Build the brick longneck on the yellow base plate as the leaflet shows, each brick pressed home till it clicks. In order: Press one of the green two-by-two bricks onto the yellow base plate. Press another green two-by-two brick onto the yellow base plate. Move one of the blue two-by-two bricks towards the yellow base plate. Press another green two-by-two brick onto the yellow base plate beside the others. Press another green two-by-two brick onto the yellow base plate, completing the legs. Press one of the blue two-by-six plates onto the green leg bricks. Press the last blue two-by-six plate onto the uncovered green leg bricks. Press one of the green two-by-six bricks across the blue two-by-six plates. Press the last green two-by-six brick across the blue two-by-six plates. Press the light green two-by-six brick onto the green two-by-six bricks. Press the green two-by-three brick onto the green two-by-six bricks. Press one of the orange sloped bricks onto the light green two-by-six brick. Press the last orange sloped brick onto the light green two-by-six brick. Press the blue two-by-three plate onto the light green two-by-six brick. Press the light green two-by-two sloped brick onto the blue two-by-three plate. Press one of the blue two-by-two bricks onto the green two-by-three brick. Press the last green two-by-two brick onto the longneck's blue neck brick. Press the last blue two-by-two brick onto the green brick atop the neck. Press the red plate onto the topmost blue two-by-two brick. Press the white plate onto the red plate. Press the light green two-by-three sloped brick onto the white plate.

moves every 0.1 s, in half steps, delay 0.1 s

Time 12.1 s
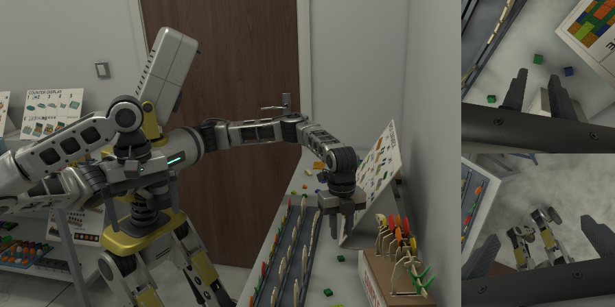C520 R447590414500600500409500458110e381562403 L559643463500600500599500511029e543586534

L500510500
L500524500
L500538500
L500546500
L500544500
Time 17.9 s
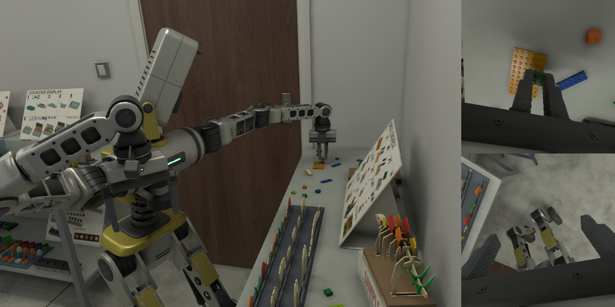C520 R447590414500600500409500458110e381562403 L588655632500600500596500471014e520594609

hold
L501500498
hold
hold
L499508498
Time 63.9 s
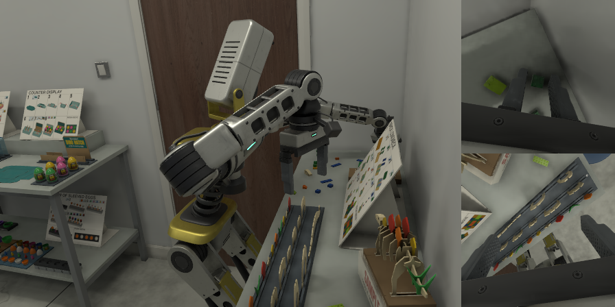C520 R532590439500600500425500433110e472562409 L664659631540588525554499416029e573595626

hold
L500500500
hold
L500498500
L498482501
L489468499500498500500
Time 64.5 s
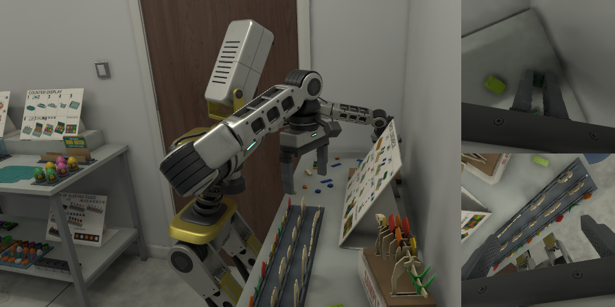C520 R532590439500600500425500433110e472562409 L664659631540588525554499416014e573595626

L460468496500492500500
L429478496500484500500
L408484496500478500500
L397488493501474502500
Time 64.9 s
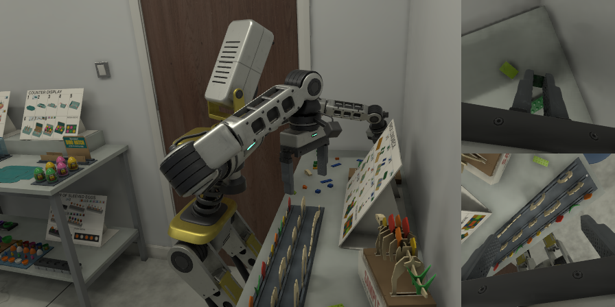C520 R532590439500600500425500433110e472562409 L656653631539588527559499419014e566592633

L394490491501472502500
L393492494499470502500
L393494494499468502500
L393494494501468502500
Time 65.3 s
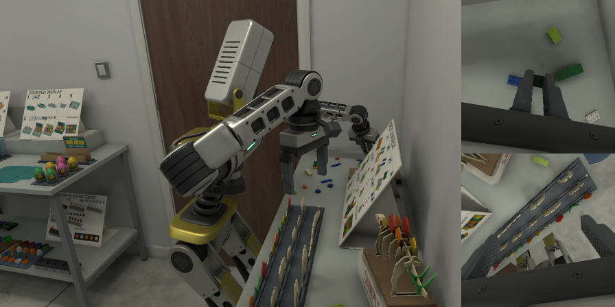C520 R532590439500600500425500433110e472562409 L634651629532588534574499432014e553593643

L392496492501468502500
L390496492501468502500
L390500492499470502500e445512519
L395504493499472502500e444516517
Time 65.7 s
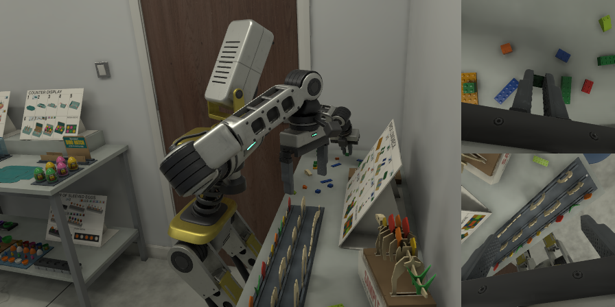C520 R532590439500600500425500433110e472562410 L611649627524588541587499451014e541594649

L405510492501476502500
L419516493501480502500
L443524497501486502500
L467526499498490501500
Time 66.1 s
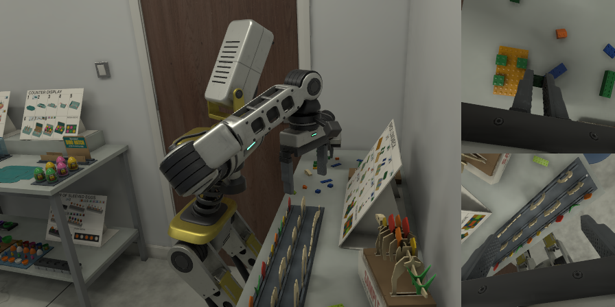C520 R532590439500600500425500433110e472562409 L593650626517588544594499465014e531597652

L485518498
L494508500
L498502501501500502500
hold
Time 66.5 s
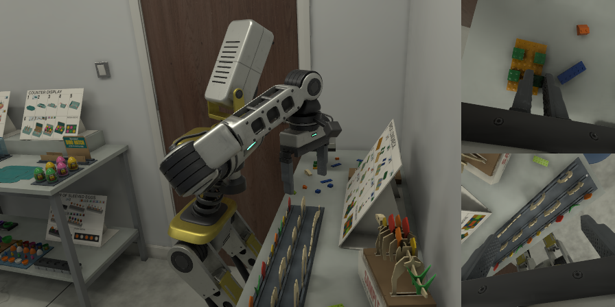C520 R532590439500600500425500433110e472562409 L587654625514588544596499471014e529597652

hold
L500506500
L501514502
L501516502
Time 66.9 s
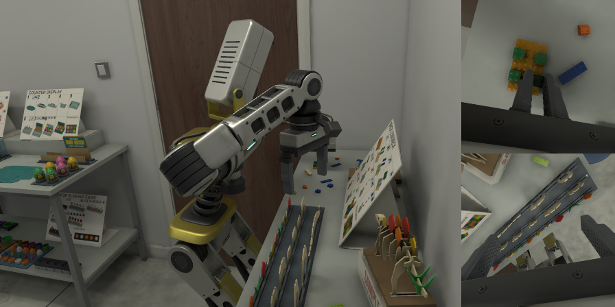C520 R532590439500600500425500433110e472562410 L586655625514588545596500471014e529596652

L500512500
L500510500
L500510500
L500508500
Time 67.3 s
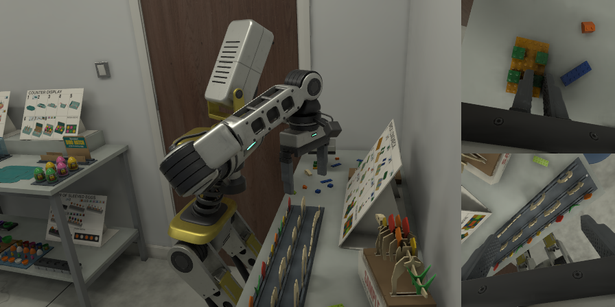C520 R532590439500600500425500433110e472562410 L586658626514588545596500471014e529596652

hold
hold
L500500500
L500496500
L500494500
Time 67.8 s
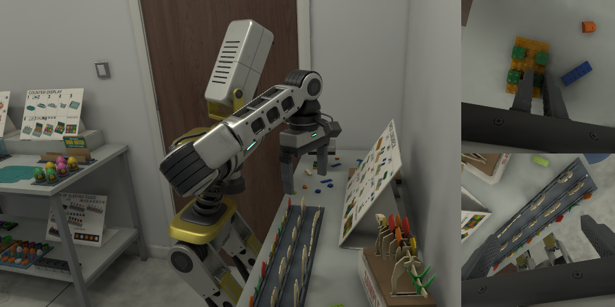C520 R532590439500600500425500433110e472562409 L586658626514588545596500471014e530596652

L501498498
L501504498
L500510500
hold
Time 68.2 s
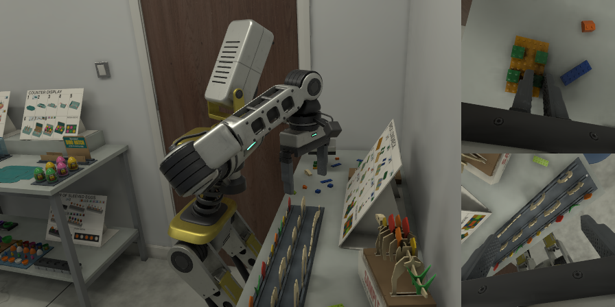C520 R532590439500600500425500433110e472562409 L587658625514588545596500471014e530596652

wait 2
L500500500
L500496500
L500494500
L498498501
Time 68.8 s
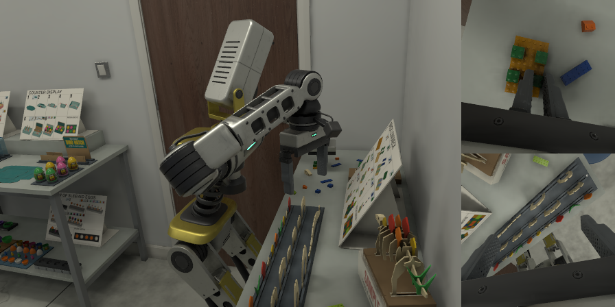C520 R532590439500600500425500433110e472562409 L587658625514588545596500471014e530596652

L498506501
L500510500
hold
L500506500500500500500
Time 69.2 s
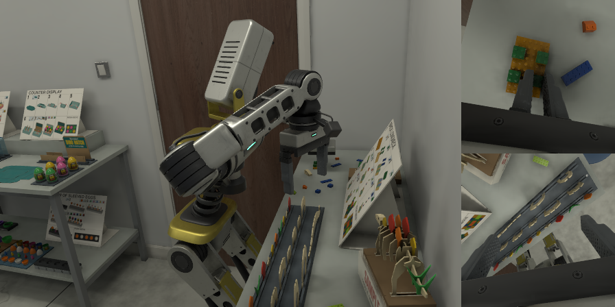C520 R532590439500600500425500433110e472562409 L586658625514588545596500471014e530596652

hold
hold
L500500500
L500496500
hold
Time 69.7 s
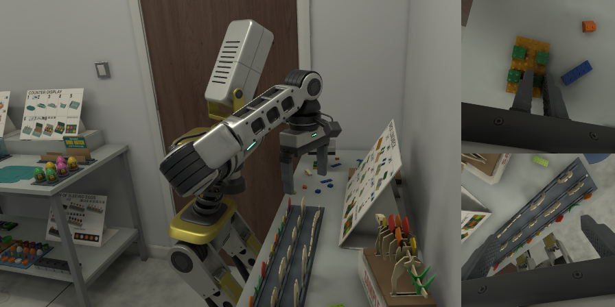C520 R532590439500600500425500433110e472562409 L586658625514588545596500471014e530596652

hold
L502504499
L502510499
L500508500
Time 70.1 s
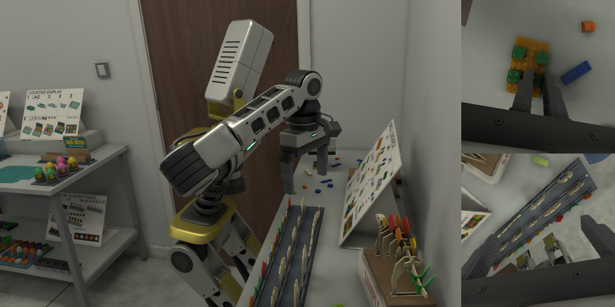C520 R532590439500600500425500433110e472562410 L587658625514588545596500471014e530596652

hold
hold
L500500500
L500496500e494506502
L500494500e494508502
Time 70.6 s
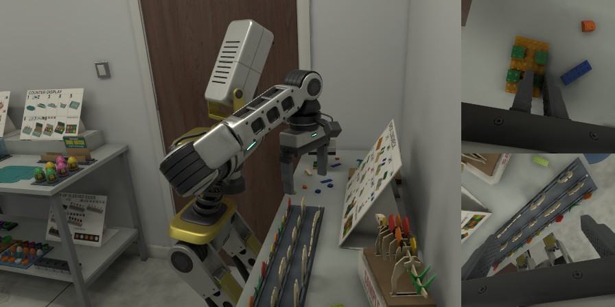C520 R532590439500600500425500433110e472562409 L587658625514588545596500471014e530596652

L498498501499500498500
L498506501
L500510500500500500500
hold
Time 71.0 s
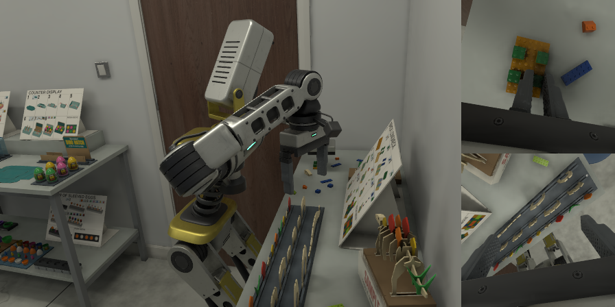C520 R532590439500600500425500433110e472562410 L586658625514588545596499471014e529597652

L502506499
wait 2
L500500500
L500496500
L502494499499500502500
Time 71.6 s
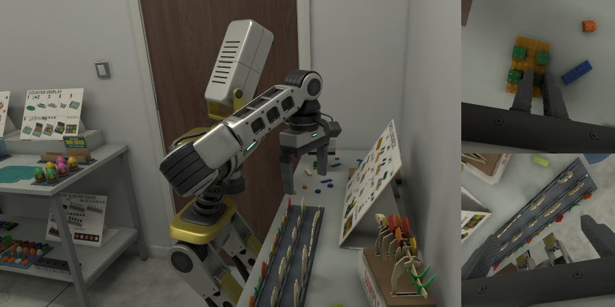C520 R532590439500600500425500433110e472562409 L586658625514588545596499471014e529597652

L502498499
L500506500
L498510501502500499500
L500506500
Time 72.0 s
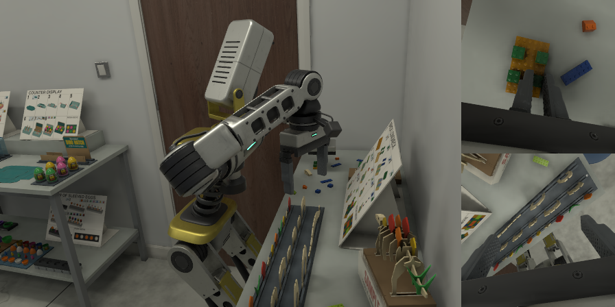C520 R532590439500600500425500433110e472562409 L586658625513589545596500471014e530597652

L500506500500500500500
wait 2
L498510501
L498516501
L496518501499500502500
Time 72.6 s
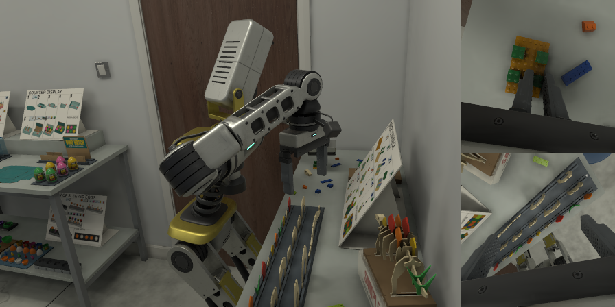C520 R532590439500600500425500433110e472562409 L586658625514588545596500471014e530596652

L496518501
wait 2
L498510501
L500504500
L500502500498500501500
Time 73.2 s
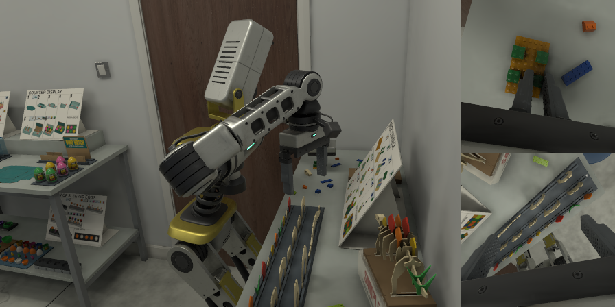C520 R532590439500600500425500433110e472562409 L586659625514588546596500471014e530596652

L500502500498500501510
L500502500498500501507
hold
hold
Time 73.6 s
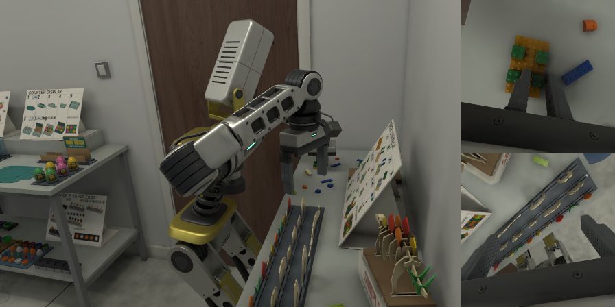C520 R532590439500600500425500433110e472562410 L587659625514588545596500471021e530596652

L500496500
L502482499498496501500
L504470501494488502540
L513472503486476502500
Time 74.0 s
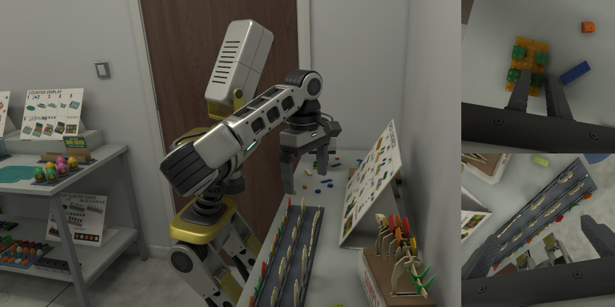C520 R532590439500600500425500433110e472562409 L587656625512589544596500473024e530596652

L523482502478466504500
L527490501474462503500
L527494501473460501500
L527496501475460498500
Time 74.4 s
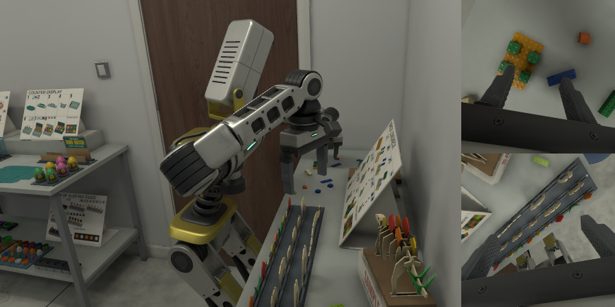C520 R532590439500600500425500433110e472562410 L591653626501595530600499498061e532597651

L529498500474460497500e506506498
L531500500474460495500e504508499
L530504502476460494500e502506499
L527512501480464493500e498502501
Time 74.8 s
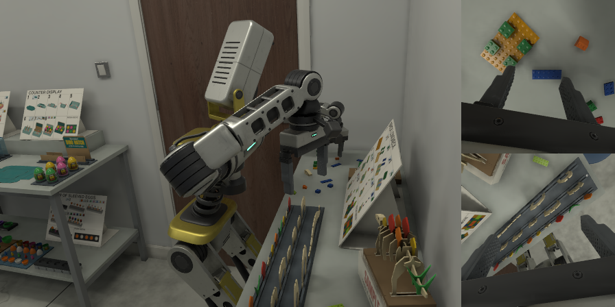C520 R532590439500600500425500433110e472563410 L598652626497599511596500528061e534597651

L521520501481470493500e494502502
L513514501488482495500e494502502
L504506501e496502501
Le498500501
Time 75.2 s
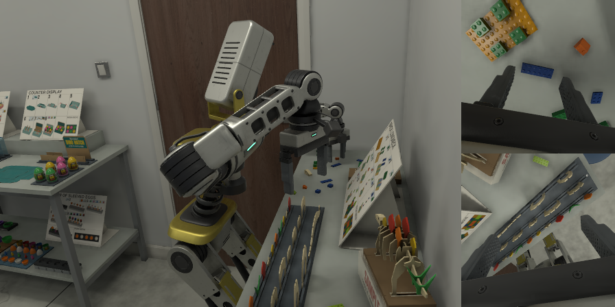C520 R532590439500600500425500433110e472563410 L601655626500600500589500545061e534598651

hold
L500502500
L499516498
L498530499
L498528501502502499500
